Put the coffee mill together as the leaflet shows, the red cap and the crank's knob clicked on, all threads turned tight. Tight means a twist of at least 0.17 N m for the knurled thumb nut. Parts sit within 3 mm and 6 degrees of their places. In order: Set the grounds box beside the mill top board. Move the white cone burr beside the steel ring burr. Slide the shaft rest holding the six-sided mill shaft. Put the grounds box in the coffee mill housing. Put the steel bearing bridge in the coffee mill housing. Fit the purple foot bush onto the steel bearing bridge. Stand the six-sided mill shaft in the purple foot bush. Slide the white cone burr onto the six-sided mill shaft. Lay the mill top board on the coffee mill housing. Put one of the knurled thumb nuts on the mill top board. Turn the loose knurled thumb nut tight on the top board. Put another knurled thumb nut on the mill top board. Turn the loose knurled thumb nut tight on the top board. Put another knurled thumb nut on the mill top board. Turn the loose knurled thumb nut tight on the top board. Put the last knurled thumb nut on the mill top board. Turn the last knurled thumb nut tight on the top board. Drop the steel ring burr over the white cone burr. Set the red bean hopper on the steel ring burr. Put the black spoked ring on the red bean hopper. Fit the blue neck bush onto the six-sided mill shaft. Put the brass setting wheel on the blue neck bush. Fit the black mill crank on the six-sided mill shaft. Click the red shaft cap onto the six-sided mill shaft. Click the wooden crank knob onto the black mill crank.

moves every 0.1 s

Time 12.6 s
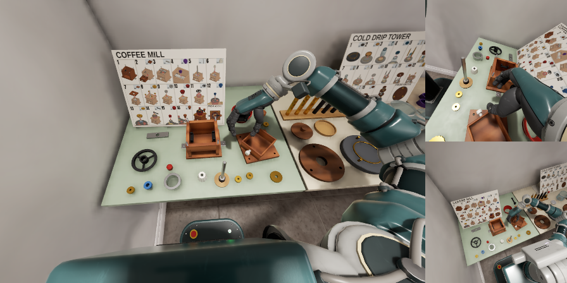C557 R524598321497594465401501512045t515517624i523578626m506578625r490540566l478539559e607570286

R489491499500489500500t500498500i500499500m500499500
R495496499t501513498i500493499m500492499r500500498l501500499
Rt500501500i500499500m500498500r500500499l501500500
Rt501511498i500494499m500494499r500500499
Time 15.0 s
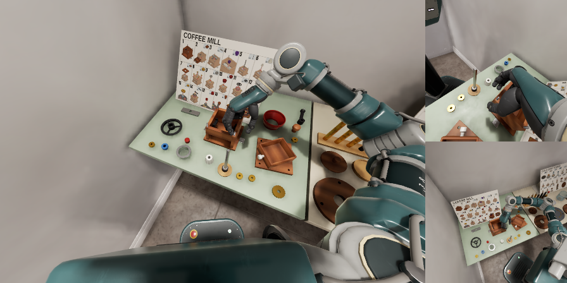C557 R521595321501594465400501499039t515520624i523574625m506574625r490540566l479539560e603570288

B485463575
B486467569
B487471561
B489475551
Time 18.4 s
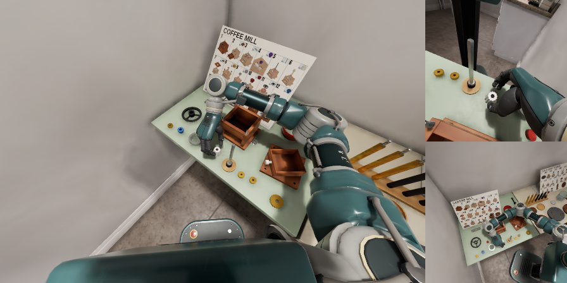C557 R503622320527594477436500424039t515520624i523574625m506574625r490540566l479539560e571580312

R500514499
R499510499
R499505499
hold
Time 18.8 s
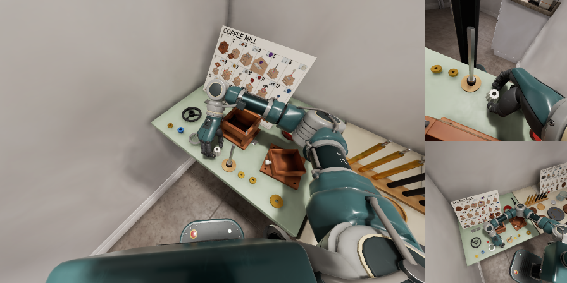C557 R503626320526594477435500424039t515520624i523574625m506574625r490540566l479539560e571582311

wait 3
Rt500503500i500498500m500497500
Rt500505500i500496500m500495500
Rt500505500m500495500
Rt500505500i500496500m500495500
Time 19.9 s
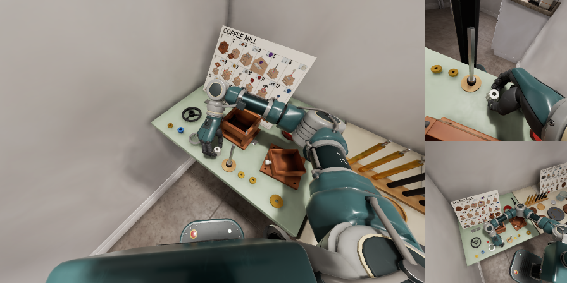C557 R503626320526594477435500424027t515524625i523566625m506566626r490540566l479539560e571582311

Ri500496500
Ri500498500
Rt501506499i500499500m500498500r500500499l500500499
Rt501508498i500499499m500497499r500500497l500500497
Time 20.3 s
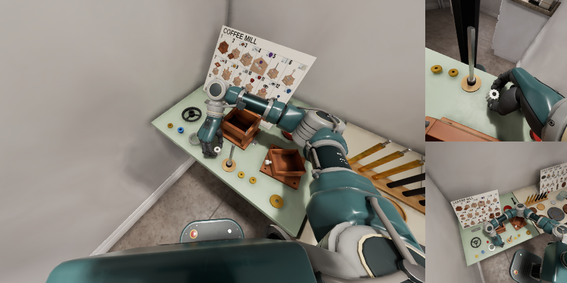C557 R503626320526594477435500424027t515524625i524564625m506567625r490540566l479539560e571582311

Rl501500497
Rt500507499i499497499m500497499r500500497
Rt500508499i499495499m500496499r500500497l501501498
Rt500509499i499494499m500495499l501500498
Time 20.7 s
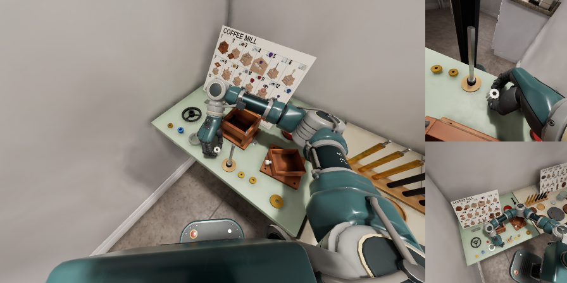C557 R503626320526594477435500424025t515526624i523564625m507566625r490540562l479539556e571582311

Rt501509498r500500497l500500498
R499497500501499500500r500500497l500500498
R497485503501497500500l500500498
R494473509500494500500r500501497l500501498e487484511
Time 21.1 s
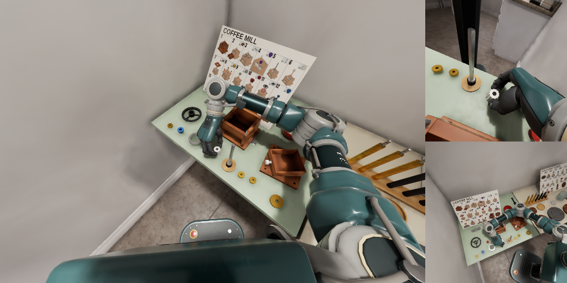C557 R502624321527594478437500423024t515526624i524564625m507566625r490540559l479540554e571582312

R487474526499488500500e469472520
R481485541499483500500e451463525
R482503538500484500500t501511497i499494498r500501499l500501499e453469519
R489516525501489500500t501512497m499495498e466485510
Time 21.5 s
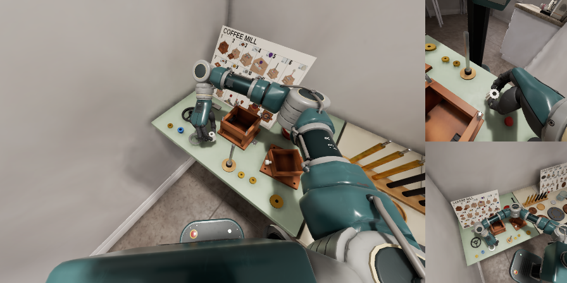C557 R497618334530594482453498412024t515526624i524564625m507566625r490541557l478541552e555569320

R497518510t501513497i499493498m499494498r499501499l500501499e484499503
R500511503r499501499
Rt502510498i499494499m500495499
R499501499t502508498i499495499m500497499r500501499
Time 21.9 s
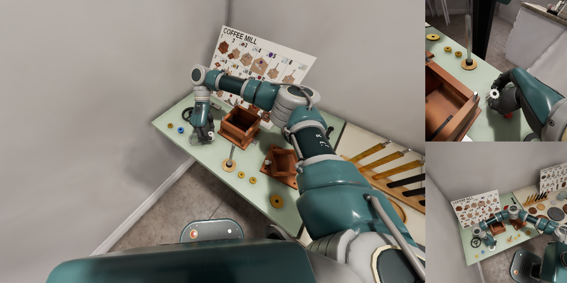C557 R496623338531594484457499410023t515526624i524564625m506565625r490542556l478542551e551569320

hold
Rt501509498
hold
hold
R499503499
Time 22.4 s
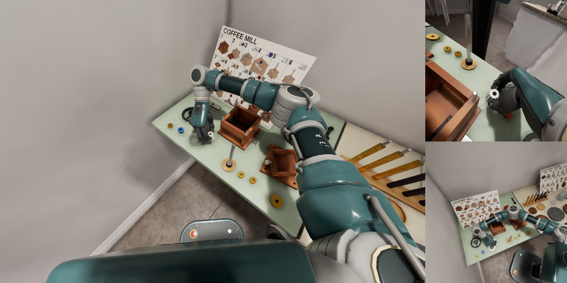C557 R496623338531594484457499410024t515526624i523564626m506565625r490543556l478542551e551569320

R499506498
R499507498
R499505499
hold
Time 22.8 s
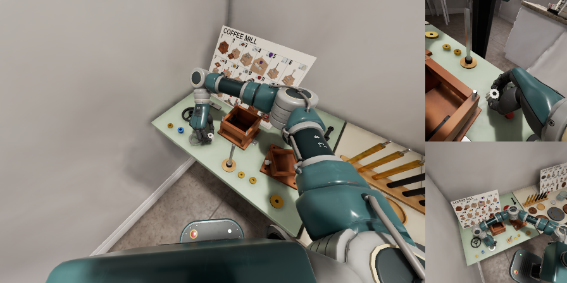C557 R496626337531594484457499410024t515526624i523564626m506565625r490543556l478542551e551571320

hold
hold
Rt500504499i500497499m500498499
Rt500499500i500499500m500499500
R499499499i500501500m500501500
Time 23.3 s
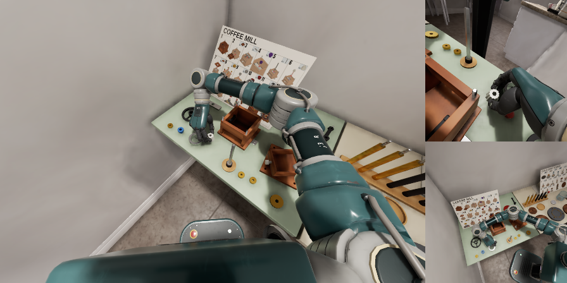C557 R496626337531594484457499410024t515525624i524564626m506565625r490543556l478542551e551571320

R499497499t500499500i500502500m500502500
R499492499t500499500i500503500m500503500
R500488499t500498500i500503500m500503500
R500485499i500506500m500503500r500499502l500499501
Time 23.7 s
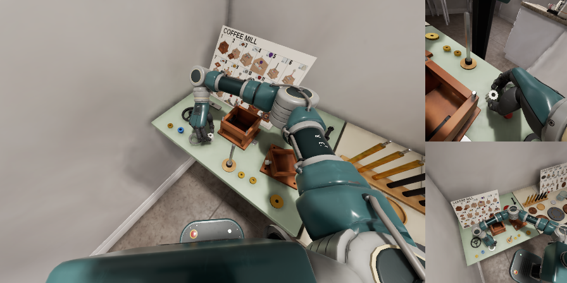C557 R496623338531594484457499410029t515523624i524567626m506568625r490543556l478542551e551570320

R499485499t500499500m500503500r500497503l500500503e500487502
R499489499i500503500r500498506l500499503e498486503
R499494499r500499504l501498506e497489503
hold
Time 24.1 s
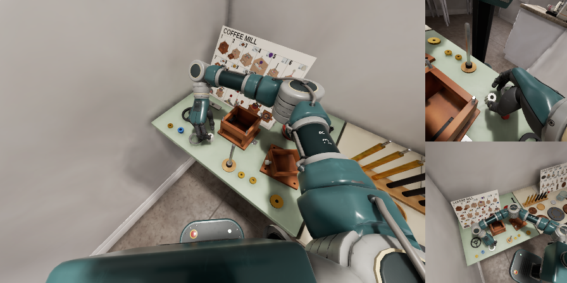C557 R496619338531594484457499410034t515522624i524571626m506571625r490540561l478540555e551565321

R499498499r500501504l500500503
Rl500500502
Rr500500502
R500500499r500500502
Rr500499501l501500501
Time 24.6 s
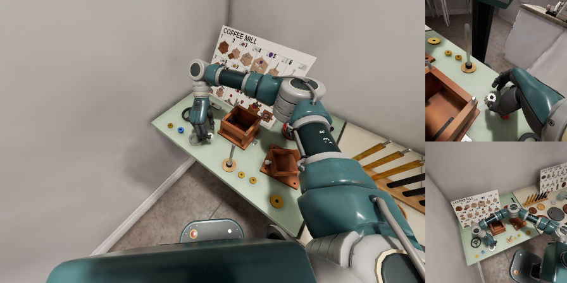C557 R496618338531594484457499410034t515522624i524571626m506571625r490541565l478539559e551564321

hold
hold
R501496487500500499500t500499500i500501500m500501501
R503491475
R507487463499499497500
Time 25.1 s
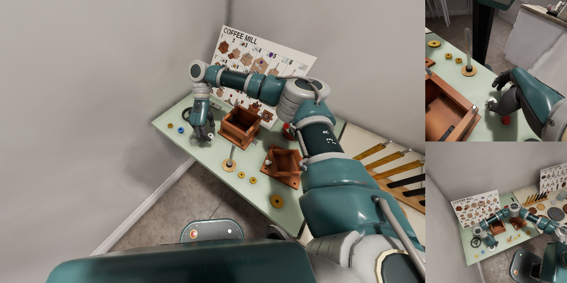C557 R496618334531594484457499410035t515522624i524572626m506572625r490540566l479539560e555564320

R511487458498499496500e524494495
R516489455498500495500e526493494
R520492456498500495500e528496492
R525500459497500495500e529500490
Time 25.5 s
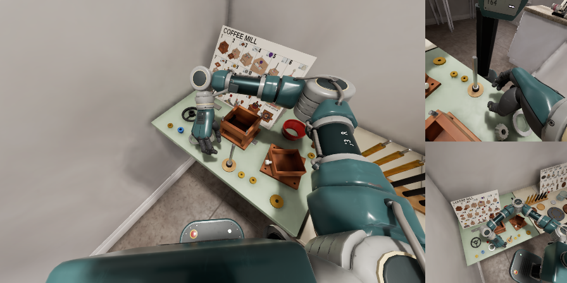C557 R503612316537591483458500409036t515521624i524572626m506572626r490540566l479539560e566562318

R528509466497500495500e527505489
R525516478498500496500
R517519490
R508515497
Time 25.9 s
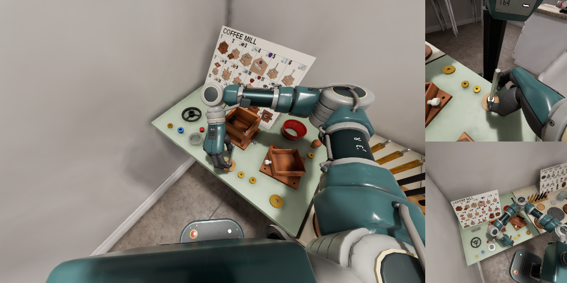C557 R513618306542589481458500409036t515521624i524572626m506572626r490540566l479539560e575565314

R502509499
hold
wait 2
R499500500
hold
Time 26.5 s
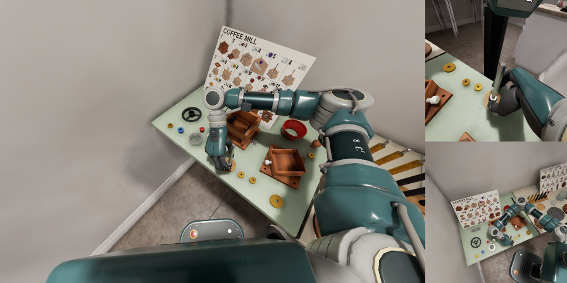C557 R514620306542589480458500409036t515521624i524572626m506572626r490540566l479539560e575566314

hold
hold
R499510499
R499518500
R499516500
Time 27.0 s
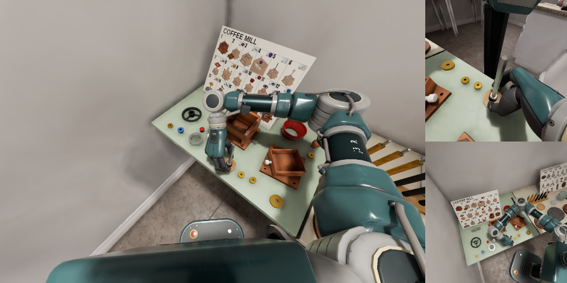C557 R514624306542589480458500409036t515521624i524572626m506572626r490540566l479539560e575568314

R499507500
Rm500501500
Rm500501500
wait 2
Rt500505500i500494500m500496501
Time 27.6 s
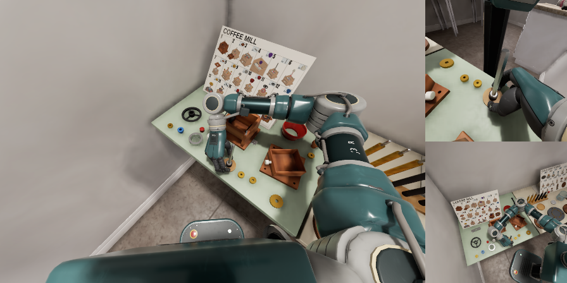C557 R514626306542589480458499409036t515521624i524572626m507572625r490540566l479539560e574569314

hold
Rt500505500i500494500
Rt500504500i500494500m499495500
Rt500504500i500494500m499495500
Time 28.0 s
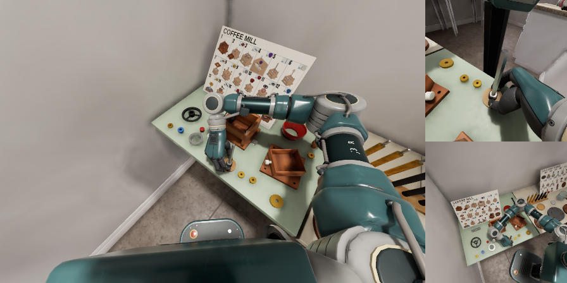C557 R513626306542589480458499409025t515527624i524565626m507569625r490540566l479539560e574569314

Rt500504500i500494500
Rt500499500i500494500m500495500
Ri500499499m500495500
Rm500495500
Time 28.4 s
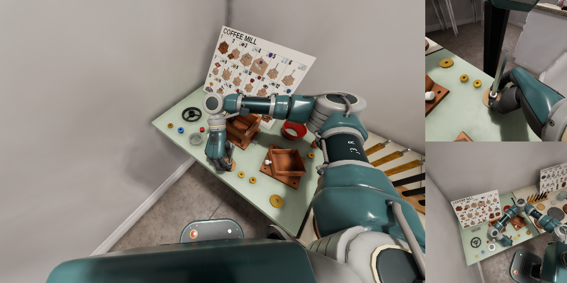C557 R513626306542589480458499409020t515527625i524561626m507563625r490540566l479539560e574569314

R500501499500501499500m500496501
Rm500496501
Rm500496500
Ri500501500m499495500
Rt501504499m499499499
Rt501510498i499497499m499497498r500500499l500500499
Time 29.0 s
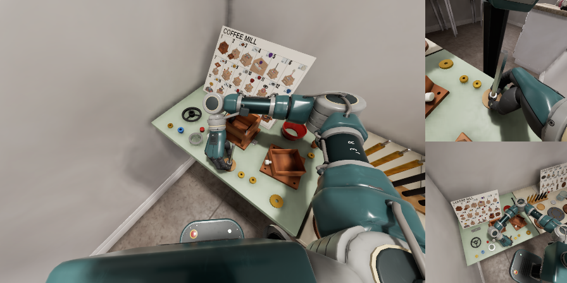C557 R513626306542588479457499410020t514526625i524562625m507559625r490540566l479539560e574569314

Rt502517496i499494498m499494497r500500497l500500497
Rt502519495i499492498m499492497
Rr500500497
Rt502517495r500500497l501501498
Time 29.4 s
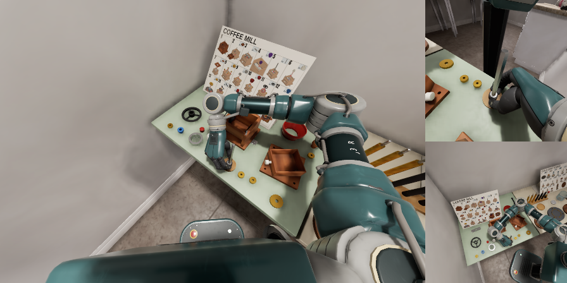C557 R513626306542588479457499410016t514528624i524560625m506559625r490540562l479540556e574569314

Rl501501498
Rm500492497r500500497l501501498
Rl500500498
Rr500501497l500500498
hold
Rr500501498l500501498
R501500500
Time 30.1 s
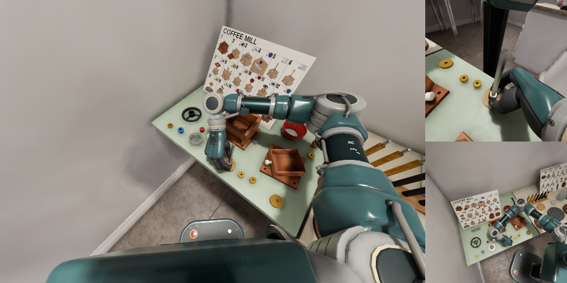C557 R513626306542588479457499410016t515528624i524560625m506559625r490541557l479541552e574569314

R503500501
R507500502r499501499l500501499
R510500503
R512500504
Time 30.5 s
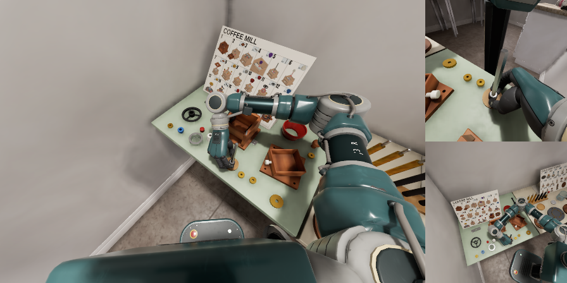C557 R516626307542588479457499410016t514529624i524560625m506559625r490542556l478542551e576569313

R513500505r500502499e510494496
R514500505t501515496m499492497
R513500505t501511497i499495498m500494498
R511501504
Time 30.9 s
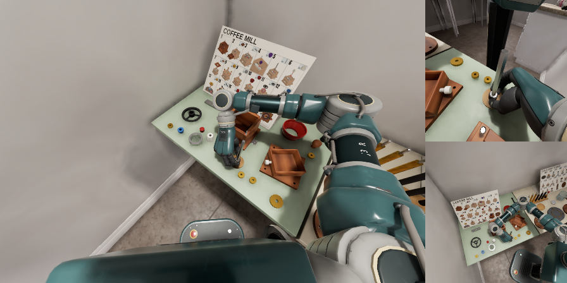C557 R521626309542588479457499410016t514528624i524560625m506559625r490543555l478542551e580567311

R508501503t502513497m500493498
R504501501m499494498
Rt502514496i498494498m499493497
R500502499t502516496i498493498m499492497
R500502499t502517495
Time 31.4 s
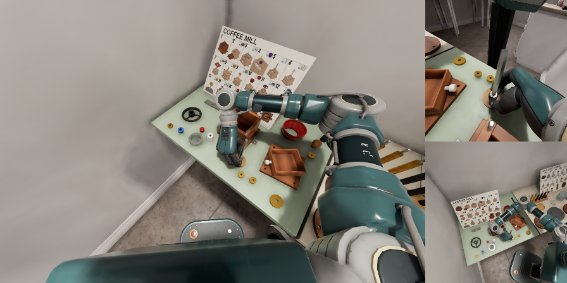C557 R524626311542588479457499410016t514529624i523560625m506559625r490543555l478542551e581567311

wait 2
R500501499t501508498i499496499m500496499
Rt500499500i500499500m500499500
R500500499i500501500m500501500
R500498499t500498500i500502500m500502500
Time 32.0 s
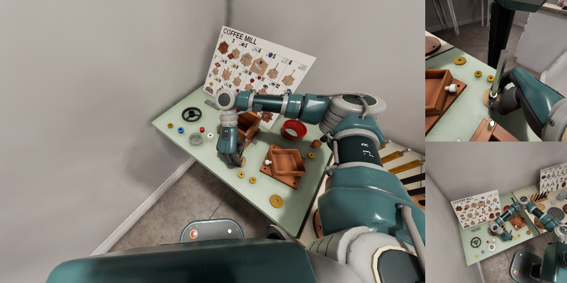C557 R524626311542588479457499410019t513527624i523561625m506560625r490543555l478542551e581567310

R500494499t500498500i500502500m500503500
R499489499t500497500i500503500m500503500
R498488499t501495500i500508500m500510500r500498504l501498502
R498490499t501497500m500509500l500499503
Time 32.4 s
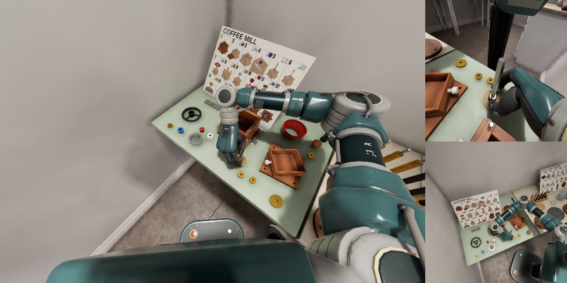C557 R524622310542588480457500410029t514523624i523567625m506567625r490542557l478541552e581565310

R499494499t501499500r500498507l501498506
Rr500500504l500499503
R499499499t501500500r500500504
R499499499r500500502l500500502
Rr500500502
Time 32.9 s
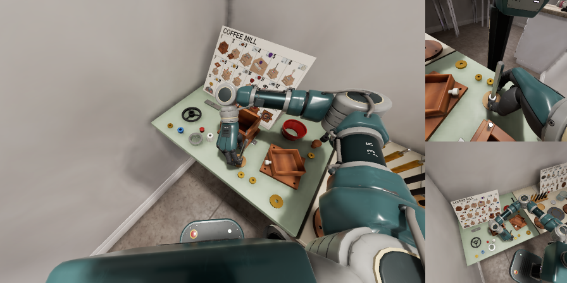C557 R524621310542588480457500410033t515523624i523570625m506571625r490541564l478540557e581565310

Rr500500502
Rl500500502
Rr500499501
R499497499t500497500i500504500m500503500r500499501
R499484499501498501500t500492500i500509500m500508500l501499501
R500468499501496502500t500486500i500514500m500513500
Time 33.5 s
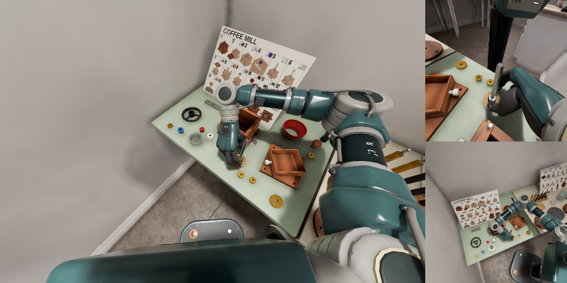C557 R524618310542589480458500409039t515520624i523574625m506574625r490540566l478539560e582564310

R502452497502493504500t500483500i500516500m500517500e507475498
R507443495502490506500t500482500i500517500m500518500
R522446492503487508500t500482500i500518500m500518500
R539459490502485510500t500484499i500514500m500516500e534456473
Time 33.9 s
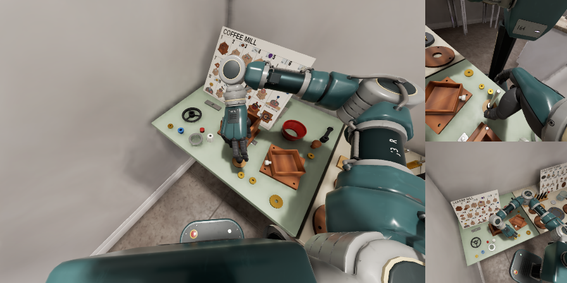C557 R528598309536593489471500404083t515498625i523596626m506596625r490540566l479539560e587555308

R553482489502484511500t500490498i500510498e544460461
R558504490502484511500i500504499e544480456
R556526492500485509500e539503459
R547538494500487508500e529513466
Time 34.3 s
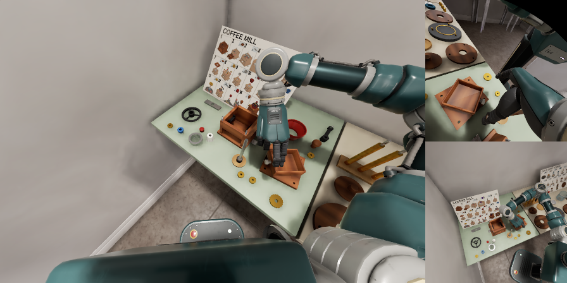C557 R547595306524597497490500401096t515489623i523604625m506606625r490540566l479539560e604544292

R529541496500492505500e517515479
R513536498e508514491
R502523499
R499512499
